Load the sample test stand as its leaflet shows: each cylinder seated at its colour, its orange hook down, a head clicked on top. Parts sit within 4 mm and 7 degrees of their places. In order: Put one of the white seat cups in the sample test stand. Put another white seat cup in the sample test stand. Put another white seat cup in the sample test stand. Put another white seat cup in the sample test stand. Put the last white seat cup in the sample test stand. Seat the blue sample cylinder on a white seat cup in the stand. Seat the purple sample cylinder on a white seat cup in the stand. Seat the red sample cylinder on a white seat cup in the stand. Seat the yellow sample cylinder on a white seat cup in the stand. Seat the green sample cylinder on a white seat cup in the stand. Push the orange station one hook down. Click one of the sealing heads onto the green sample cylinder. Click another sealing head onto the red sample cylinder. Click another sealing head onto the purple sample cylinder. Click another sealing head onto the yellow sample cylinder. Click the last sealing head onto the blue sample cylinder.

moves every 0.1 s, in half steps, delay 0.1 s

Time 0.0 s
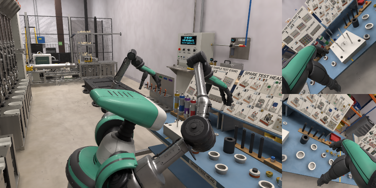C515 R577570480500600500598500520096t515488623i521606624m504606625r487607622l472604602e542574409 L509572567500600501402500479096t515512623i521394624m504394625r487393622l472396602e444595576

hold
R497490499e494488496 L497492499
R493472499501500497500e483466492 L492474497501500497500e482472495
R489448496e473442490 L489454496e472448491
R489438496e471432494 L489442496e466434489
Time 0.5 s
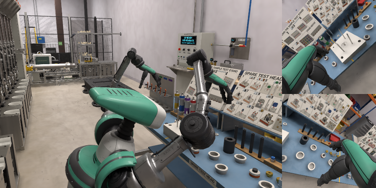C515 R577565479501600500598499520096t515488623i521606624m504606625r487607622l472604602e539568408 L508567567501600501402501479096t515512623i521394624m504394625r487393622l472396602e441590575

R495440498e472432495 L496442500e469428490
R503454501e477440497 L503450501e472432491
R508464503e481448498 L507460501e477440493
R510478502e489456494 L509472500499500503500e481452498
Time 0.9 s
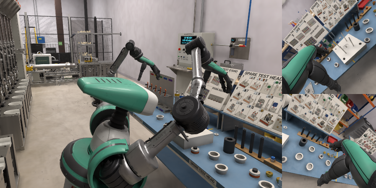C515 R576555479501600500598499520096t515488623i521606624m504606625r487607622l472604602e534555407 L508556567501600501402501479096t515512623i521394624m504394625r487393622l472396602e435576573

R509492500499500503500e494470492 L510490502e487470501
R506502499
hold
hold
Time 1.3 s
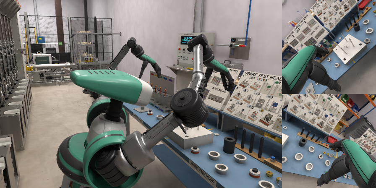C515 R577554479499600499598501520096t515488623i521606624m504606625r487607622l472604602e533552406 L509556567500600501402500479096t515512623i521394624m504394625r487393622l472396602e433572573

hold
hold
hold
R498498501 L499498498i498500500m500512501r500507501l500501500
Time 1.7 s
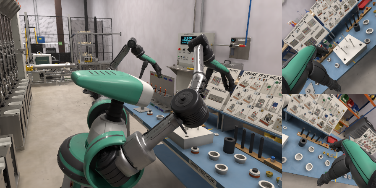C515 R577554479499600499598501520096t515488623i521606624m504606625r487607622l472604602e533552406 L509555567500600501402500479096t515512623i521394624m504394625r487393622l472396602e433572573

Li496500500m500543488r500533498l502518507
Li495500500m501558464r502561474l505549500
Lm502543455r502554453l507562474
Li498500500m502519466r504529453l505542454
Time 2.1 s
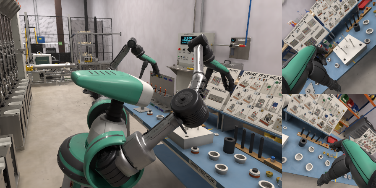C515 R577554480499600499598501520096t515488623i521606624m504606625r487607622l472604602e533552406 L509555567500600501402500479073t515512623i516396624m505452592r489454596l476447601e433572573

Lm501504486
Lm500502493l501500481
Lm500500496r500500494l501500493
Lm500500497
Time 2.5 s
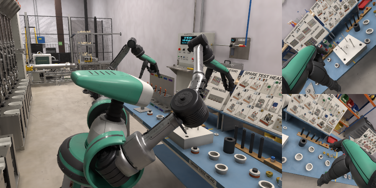C515 R577554480499600499598501520096t515488623i521606624m504606625r487607622l472604602e533552406 L509555567500600501402500479072t515512623i515394624m506457576r490460569l479461561e433572573

Ri498500500m500488501r500494501l500499500 Lr500500498
Ri496500500m500457488r500467498l502482507 Lr500500499
Ri495500500m502442464r502439474l505451500
Rm502457455r502446453l507438474
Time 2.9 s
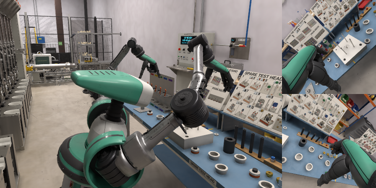C515 R577554480499600499598501520076t515488623i517605624m505553601r486555608l474567608e533552406 L509555567500600501402500479072t515512623i515394624m506456575r490460566l479461560e433572573

Ri498500500m502481466r504471452l505458454
Rr502493474
Rm500498493r500499492l501500481
Rm500500496r500500495l501501493
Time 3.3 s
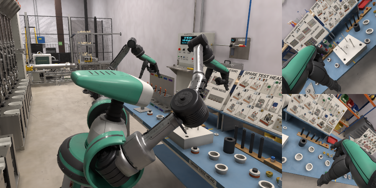C515 R577554480499600499598501520072t515488623i515605624m506543577r490539571l478539563e533552406 L509555567500600501402500479072t515512623i515394624m506456575r490460566l479461560e433572573

B500498501
Rr500501497 B499491504
B498480508
Rr500500499l500499500 B497468513
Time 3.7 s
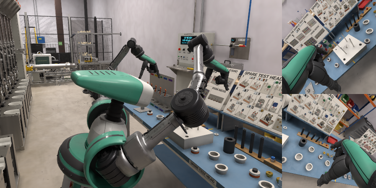C515 R577554478499600499598501522072t515488623i515606624m506544575r490540567l479540560e534552404 L508556565500600500403500478072t515512623i515394624m506456575r490460566l479461560e432572569

B497458518
B496449522
B496442525
B496436527
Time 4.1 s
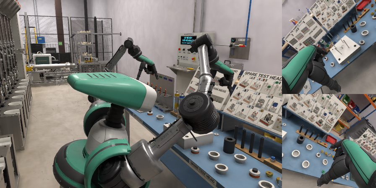C515 R578554465500600499596501528072t515488623i515606624m506544575r490540566l479539560e539552390 L503555547500600500404500472072t515512623i515394624m506456575r490460566l479461560e428572549

B496434528
B495433528
B495435528
B496438526
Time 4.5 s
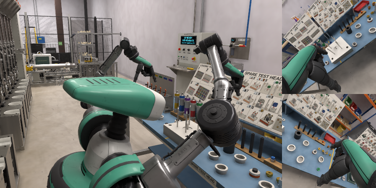C515 R580554450500600499594501534072t515488623i515606624m506544575r490540566l479539560e547552372 L500555527500600501406500465072t515512623i515394624m506456575r490460566l479461560e424572522

B497445523
B497453520
B497463516
B497474511
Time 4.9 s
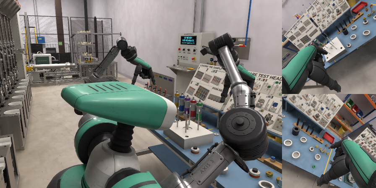C515 R584554439499600499592501540072t515488623i515606624m506544575r490540566l479539560e554552359 L499555511500600501408500460072t515512623i515394624m506456575r490460566l479461560e423572501

B499486506
hold
hold
hold
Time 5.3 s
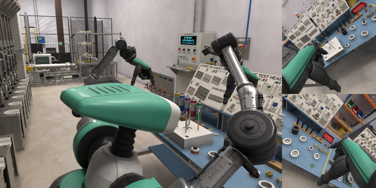C515 R584554438500600499591501541072t515488623i515606624m506544575r490540566l479539560e556552356 L498555509500600500409500459072t515512623i515394624m506456575r490460566l479461560e423572498

hold
hold
hold
hold
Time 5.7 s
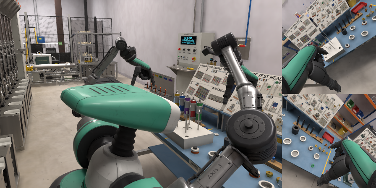C515 R584554437500600499591501541072t515488623i515606624m506544575r490540566l479539560e556552356 L498555508500600501409500459072t515512623i515394624m506456575r490460566l479461560e423572498

R501502502 L503502501
R507516497506506499500t500506501i500495501e511504480 L514516498497494495500t500494502i500505502
R516536491513514499500t500511501i500489501e518508459 L531534495493486490500t500489502i500511502
R525558486520520500500t500508501i500492501e531522444 L549554493489478485500t500489501i500511501
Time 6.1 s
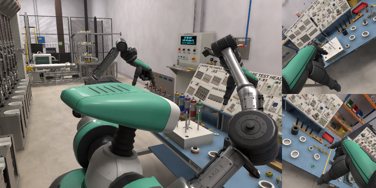C515 R585557437500600503593498537063t515494624i515599625m506544575r490540566l479539560e558552353 L501558508503600499411502455063t515507625i515400625m506456575r490460566l479461560e423575499

R531574486524524500500t500506500i500493500 L563568493488472483500t500496500i500505500
R535582484528528498500t500502500 L569576492486470480500t500498499i500503499
R535584484528530498500t500512501i500487501m500500498r500500499l500500499 L571578492486470480500t500501500i500501500
R532584483528530498500t500503500i500499500m500500499r500501500l500501500 L570578490486470478500t500489501i500512501m500500498r500499499l500499499
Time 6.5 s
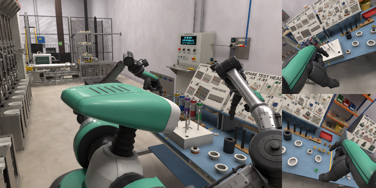C515 R592573435504598520598492518051t515501625i515590625m506544574r490540566l479539559e565561341 L515573506517598491422508438054t515501624i516408625m506456575r490460566l479461560e429588505

R532584483526528499500 L568578491486468480500t500498500i500501500m500500499r500499500l500499500
R533586485526528499500m500500501r500500501l500500501 L568578491486468480500t500493500i500508500r500500499
R533584485528528498500 L570578490486468480500t500503499i500495499m500500501r500500501l500500501
R533584485528528498500 L570578490487470477500
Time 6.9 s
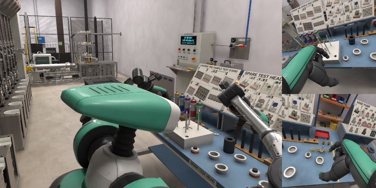C515 R599592432512591539599490494050t515502624i515592625m506544574r490540567l478539560e570570332 L532591504535593487441511420047t515496625i515412625m506456574r490460566l479460560e434601507

R531582486526528499500 L570576490488470479500
R525576488524526500500 L563568489489472481500
R522566490522522499500 L555558490490476483500e500474500
R521562488522522499500 L552554494488476483500e527516505
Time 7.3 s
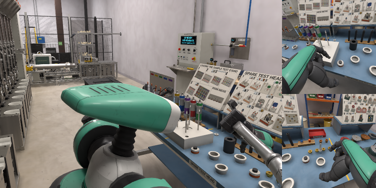C515 R604605430519585550597491477050t515502624i515592625m506544574r490540567l478539560e572579328 L543603502547587488456512411051t515498624i515409625m506456574r490460567l479461560e435602507

R524572489522524499500 L561558494488474483500e561562507
R528582489524526500500 L572568489486472480500e586590500
R530588488526528499500 L578574488486470480500e584592490
R527582487525528497500 L577574486486468480500e582584482
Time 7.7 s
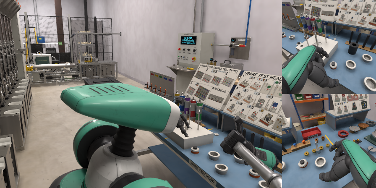C515 R611623428531574559590497457051t515502624i515592625m506544574r490540567l478539560e573588326 L559617500561578491477506403051t515498624i515409625m506456574r490460567l479461560e449617507

R519564489521522497500 L577568486488468479500
R512548492515516500500 L571566487489470481500
R507524497 L558554491491476484500
L541540494492482488500
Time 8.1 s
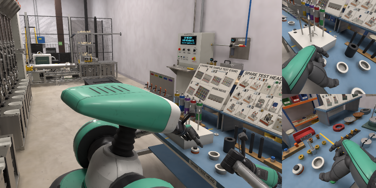C515 R613631427537569563586500449051t515502624i515592625m506544574r490540567l478539560e574594326 L572628498571571496494501400051t515498624i515409625m506456574r490460567l479461560e464630502

L521520497
hold
hold
hold
R503500501 L501502502
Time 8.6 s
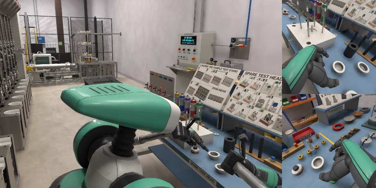C515 R613631427537569563586500449051t515502624i515592625m506544574r490540567l478539560e574594326 L575631497573568498498500400051t515498624i515409625m506456574r490460567l479461560e466632500

R510512508 L511510506
R520526519 L525524511
R532542531e504512533 L540538519
R539552537 L550548523
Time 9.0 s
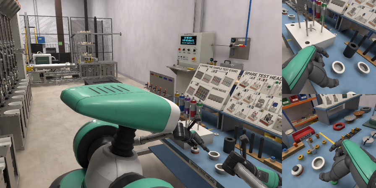C515 R616634430537569563586500449051t515502624i515592625m506544574r490540567l478539560e574595330 L578634499573569498498500400051t515498624i515409625m506456574r490460567l479461560e468634499

R535552539 L550550519
R528548533 L542546509
R519538527 L530536504
R514528520 L522528501
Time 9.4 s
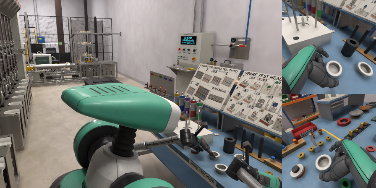C515 R623644437537569562586500449051t515502624i515592625m506544574r490540567l478539560e575600338 L587644502573569498498500400051t515498624i515409625m506456574r490460567l479461560e473637496

R506516513 L513514500
hold
R499500498
hold
